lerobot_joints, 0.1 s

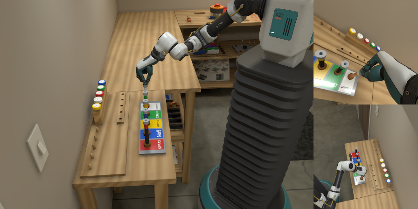R joints -6 46 120 12 -91 67, 387 -454 157, 0 0 -100, 63 -77 1, 0, tips 13 40 125, 23 46 124, 6 49 124, -10 41 60, -21 40 55. Torso joints 452. Base. Camera 1108 364 784, -57 -59 -57, -70 71 -3
{"j1.pos": -6.4, "j2.pos": 46.0, "j3.pos": 119.6, "j4.pos": 12.3, "j5.pos": -90.8, "j6.pos": 67.4, "grip.pos": 0, "thumb_x.pos": 13.5, "thumb_y.pos": 39.5, "thumb_z.pos": 124.8, "index_x.pos": 22.8, "index_y.pos": 46.0, "index_z.pos": 124.2, "middle_x.pos": 6.0, "middle_y.pos": 49.0, "middle_z.pos": 123.8, "ring_x.pos": -9.8, "ring_y.pos": 41.0, "ring_z.pos": 60.3, "little_x.pos": -21.3, "little_y.pos": 39.7, "little_z.pos": 54.5, "t1.pos": 451.9, "forward.pos": 0.0, "left.pos": 0.0, "turn_left.pos": 0.0}

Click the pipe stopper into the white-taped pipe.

{"j1.pos": -1.8, "j2.pos": 46.7, "j3.pos": 117.5, "j4.pos": 13.4, "j5.pos": -93.2, "j6.pos": 66.8, "grip.pos": 3, "thumb_x.pos": 15.1, "thumb_y.pos": 33.0, "thumb_z.pos": 124.3, "index_x.pos": 25.3, "index_y.pos": 61.2, "index_z.pos": 127.2, "middle_x.pos": 6.5, "middle_y.pos": 62.1, "middle_z.pos": 125.9, "ring_x.pos": -9.8, "ring_y.pos": 41.0, "ring_z.pos": 61.7, "little_x.pos": -21.4, "little_y.pos": 40.3, "little_z.pos": 55.5, "t1.pos": 451.9, "forward.pos": 0.2, "left.pos": 0.0, "turn_left.pos": 0.0}
